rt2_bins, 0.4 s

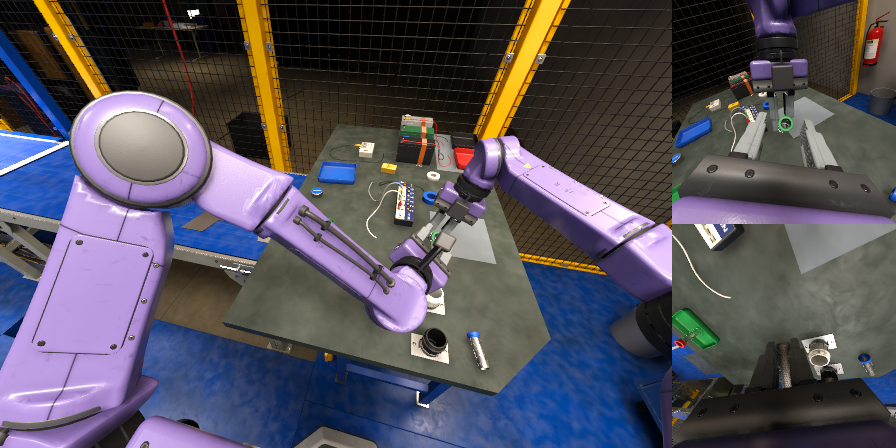R 592 -119 988, -14 30 -94, -26 -93 -25, 19. L 511 -101 1046, 90 -38 -22, -44 -79 -43, 48. Camera 130 19 1426, 70 17 -70, 24 -97 0

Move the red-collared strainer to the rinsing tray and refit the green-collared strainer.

0 128 128 129 128 128 128 255 128 127 128 128 128 127 125
